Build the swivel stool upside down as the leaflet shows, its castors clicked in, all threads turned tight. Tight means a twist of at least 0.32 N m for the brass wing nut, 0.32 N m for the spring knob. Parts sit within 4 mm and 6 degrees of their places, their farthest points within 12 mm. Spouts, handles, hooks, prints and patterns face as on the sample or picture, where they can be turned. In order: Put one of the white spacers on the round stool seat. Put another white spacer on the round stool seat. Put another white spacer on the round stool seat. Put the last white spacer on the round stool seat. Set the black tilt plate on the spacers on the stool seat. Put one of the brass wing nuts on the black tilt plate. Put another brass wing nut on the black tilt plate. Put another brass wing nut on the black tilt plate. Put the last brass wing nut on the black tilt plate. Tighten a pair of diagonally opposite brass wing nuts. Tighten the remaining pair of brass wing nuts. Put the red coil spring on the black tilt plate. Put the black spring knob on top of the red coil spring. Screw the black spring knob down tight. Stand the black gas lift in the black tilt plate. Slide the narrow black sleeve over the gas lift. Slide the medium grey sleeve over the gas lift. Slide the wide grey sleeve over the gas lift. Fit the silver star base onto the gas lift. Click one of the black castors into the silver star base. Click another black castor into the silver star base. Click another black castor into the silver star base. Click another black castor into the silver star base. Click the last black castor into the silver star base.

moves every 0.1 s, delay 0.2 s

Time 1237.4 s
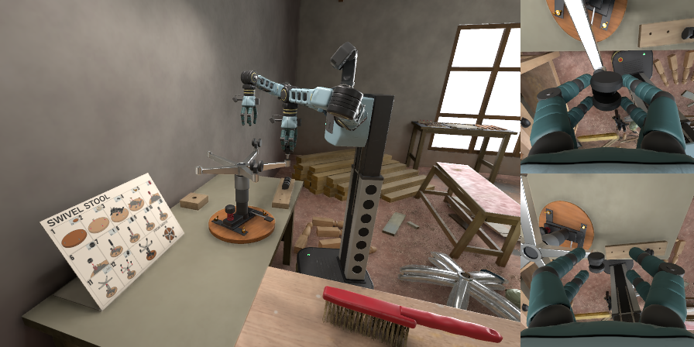C520 R490553592500600500528500596058t519463631i519537631m481537631r481464631e544518644 L538571533502600500531499595036t519525630i519473631m481473631r481526630e574518466

L501510501
hold
hold
hold
hold
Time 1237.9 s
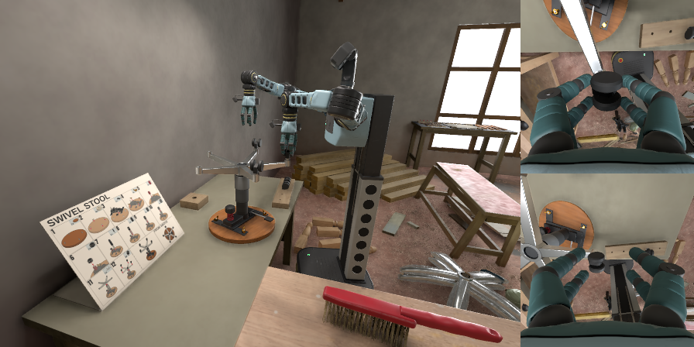C520 R490553592500600500528500596058t519463631i519537631m481537631r481464631e544518644 L538575533502600500531499595036t518525630i519473631m481473631r481526630e574518466

L502503501
L503507501
L503510501
L504512501
L504513501
L504514501
L503515501
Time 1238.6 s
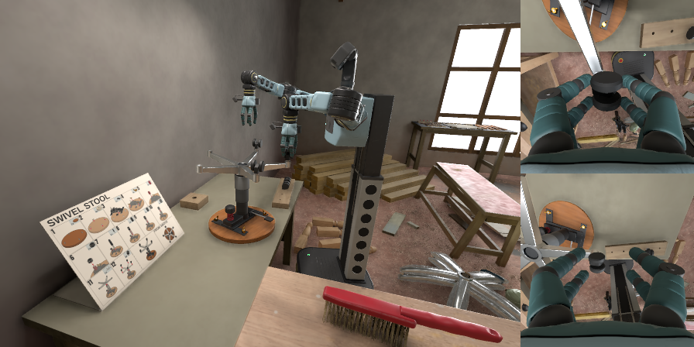C520 R490553592500600500528500596058t519463631i519537631m481537631r481464631e544518644 L538578533502600501531499595036t518525630i519473631m481473631r481526630e574519466

L500515500
L498514500t500469486i500546473
hold
hold
hold
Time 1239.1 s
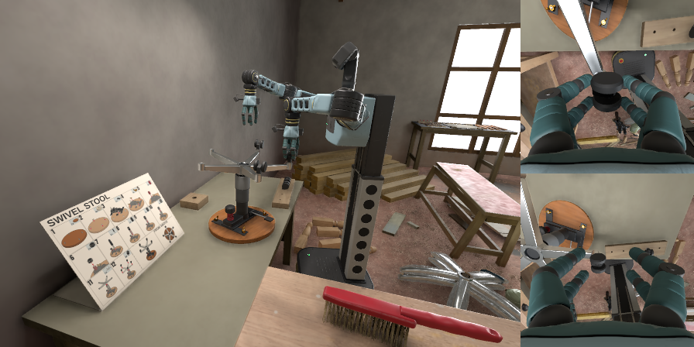C520 R491553592499600499528501596058t519463631i519537631m481537631r481464631e544518643 L540580533501600500531500595036t518526630i519474630m481474630r481526630e574520466

L496508499
L495504499
L495499499
L494494499
L494490499
L495487500
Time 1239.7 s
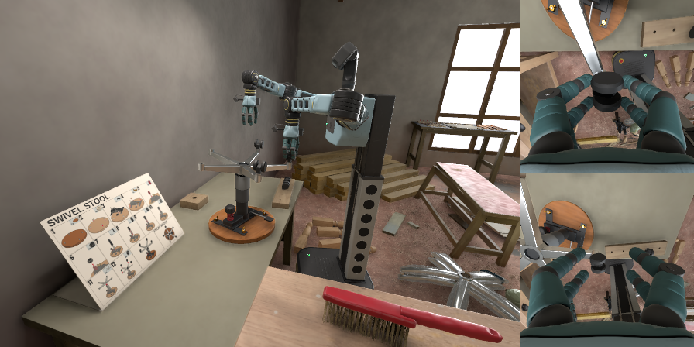C520 R491553592500600500528501596058t519463631i519537631m481537631r481464631e544519643 L540580533501600500531500595036t518526630i519474630m481474630r481526630e574520466

L498485501
L500486501
L502490501
hold
hold
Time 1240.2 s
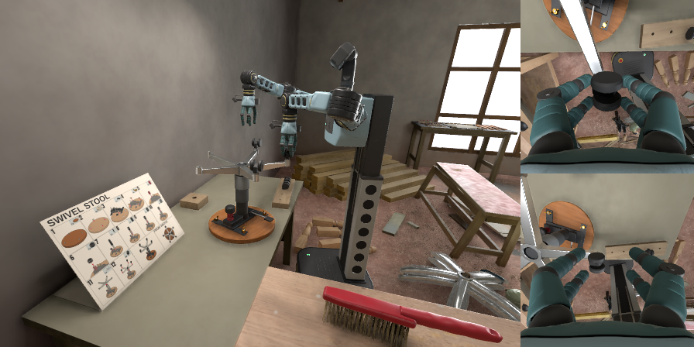C520 R490553592500600500528500596058t519463631i519537631m481537631r481464631e544518644 L538576533502600501531499595036t518526630i519473630m481474630r481526630e574519466

hold
L504500501499500502500
L506503501499501503500t500476491i500538483m500537483r500464483
Lt500491498i500514497m500514497r500487497
Lt500501500i500499500m500499500r500501500
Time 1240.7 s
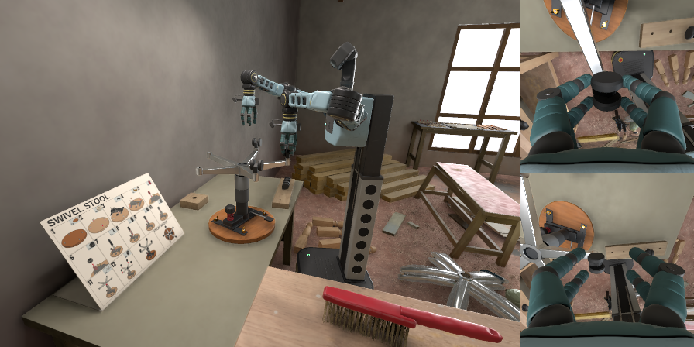C520 R490553592500600500528500596058t519463631i519537631m481537631r481464631e544518644 L538575533502600500531499595036t518526630i519473630m481474631r481526630e574519466

Lt500503500i500497500m500497500r500503500
L502499501500500501500t500505500i500496499m500496499r500505500
Lt500510500i500492499m500492499r500509500
Lt500508501i500494500m500493500
hold
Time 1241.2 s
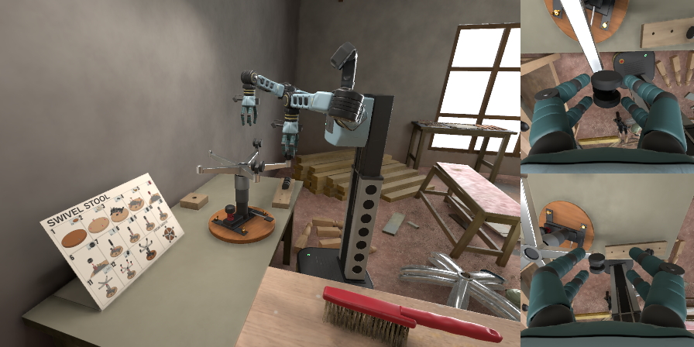C520 R490553592500600500528500596058t519463631i519537631m481537631r481464631e544518644 L539576533500600500532500595045t518530630i519469631m481469631r481530631e575520465

hold
hold
L501499501
L501495501
L501489501
L501479501
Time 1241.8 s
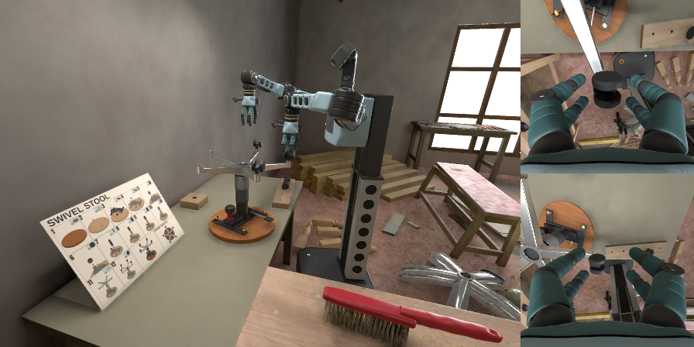C520 R490553592500600500528500596058t519463631i519537631m481537631r481464631e544518644 L539576533500600500531500595057t518537631i519464631m481463631r481537631e575520465

L502472503e500487504
L504470513
L508473526
L512480542
L515488554
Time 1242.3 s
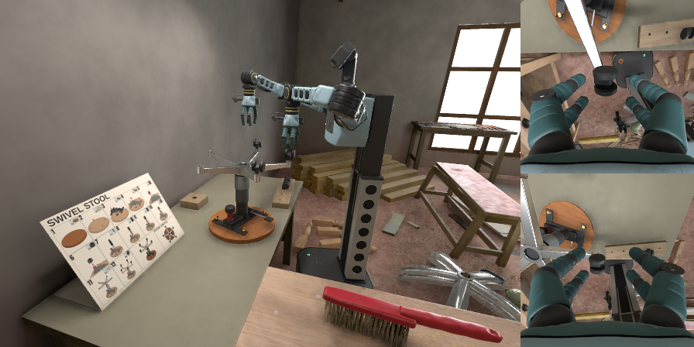C520 R490553592500600500528500596058t519463631i519537631m481537631r481464631e544518644 L539567534500600500532500595057t518537631i519464631m481463631r481537631e575517466

L516496557e467467539
L515503553e470472539
L512507541501499499500e478480532
L509508527
L506506515
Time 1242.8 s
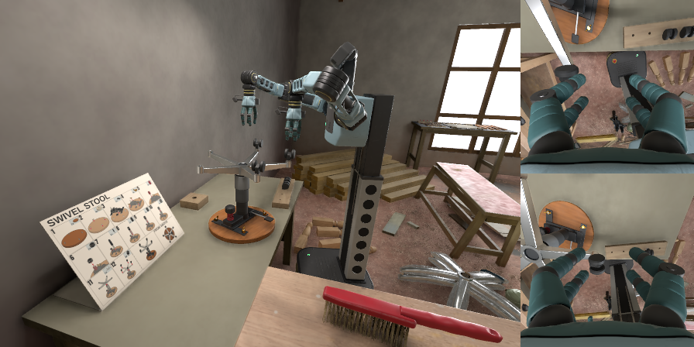C520 R490553592500600500528500596058t519463631i519537631m481537631r481464631e544518644 L544564554499600499532501595057t518537631i519464631m481463631r481537631e564504479

L503503507501500500500
L502501503
hold
hold
hold
B500501493
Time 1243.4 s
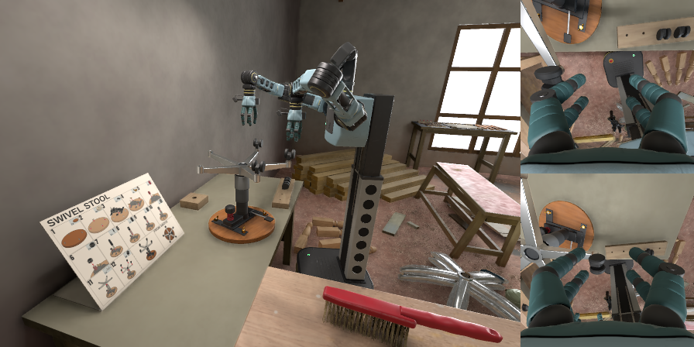C520 R490553592500600500528500596058t519463631i519537631m481537631r481464631e544518644 L546566559500600500531500595057t518537631i519464631m481463631r481537631e560501485

B500502482
B500504468
B500506455
B500508444
B500509436
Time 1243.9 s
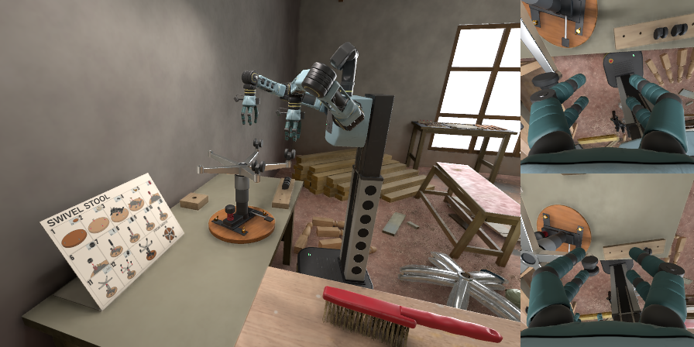C520 R491553599500600500534500594058t519463631i519537631m481537631r481464631e547518647 L544566563500600500537500593057t518537631i519464631m481463631r481537631e556501487

B500510429
B500510424
B500511422
B500510423
B500510425
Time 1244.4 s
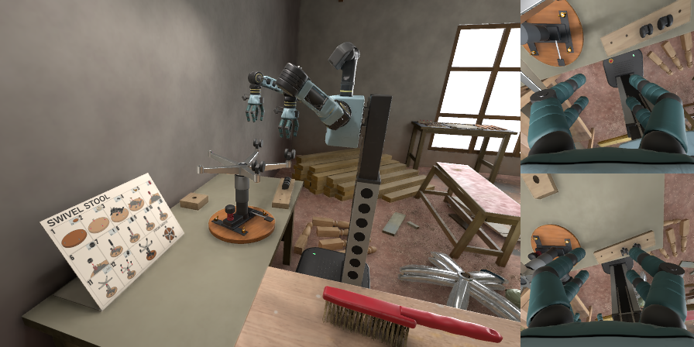C520 R498553627500600500557500582058t519463631i519537631m481537631r481464631e563518659 L541566578500600500559500581057t518537631i519464631m481463631r481537631e534501501

B500509431
B500509438
B500507448
B500505459
B500504472
